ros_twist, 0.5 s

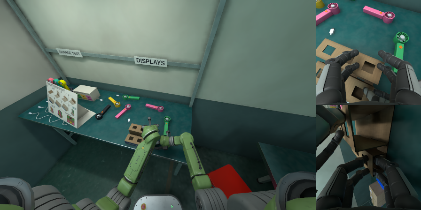R 450 41 42, 13 87 -48, -13 -46 -88, 0, tips 18 -5 145, 18 7 147, -18 9 148, -18 -4 145. L 545 46 99, 67 6 -74, 10 -100 0, 45, tips 18 30 147, 18 -31 147, -18 -30 147, -18 30 147. Base. Camera 107 -1 767, 71 -1 -70, -2 -100 0

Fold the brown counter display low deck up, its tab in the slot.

right_twist: {linear: {x: -0.005, y: 0.001, z: 0.005}, angular: {x: -0.06, y: -0.16, z: -0.01}}
right_gripper: {position: 0.000}
right_thumb: {thumb_x: 0.000, thumb_y: 0.000, thumb_z: 0.000}
right_index: {index_x: 0.000, index_y: 0.000, index_z: 0.000}
right_middle: {middle_x: 0.000, middle_y: -0.002, middle_z: -0.004}
right_ring: {ring_x: 0.000, ring_y: -0.002, ring_z: 0.002}
left_twist: {linear: {x: 0.000, y: 0.000, z: 0.000}, angular: {x: 0.00, y: 0.00, z: 0.00}}
left_gripper: {position: 0.045}
left_thumb: {thumb_x: 0.000, thumb_y: 0.000, thumb_z: 0.000}
left_index: {index_x: 0.000, index_y: 0.000, index_z: 0.000}
left_middle: {middle_x: 0.000, middle_y: 0.000, middle_z: 0.000}
left_ring: {ring_x: 0.000, ring_y: 0.000, ring_z: 0.000}
cmd_vel: {linear: {x: 0.000, y: 0.000}, angular: {z: 0.000}}
